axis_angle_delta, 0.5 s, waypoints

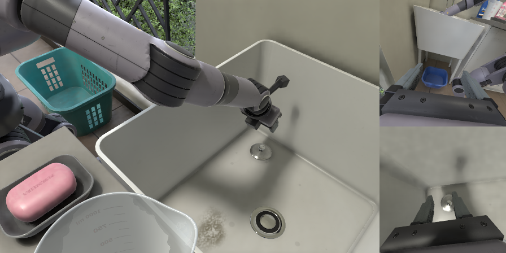R 516 -507 117, 54 4 -84, 6 -100 -1, 45. L 338 70 221, 0 -96 -29, -100 -2 6, 94. Camera -74 -800 739, 49 50 -72, 71 -70 0

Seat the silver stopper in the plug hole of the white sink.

right position: 0.0 0.0 -4.3; rotation: -0.37 0.89 -0.26 0.1
left position: 0.0 0.0 -4.3
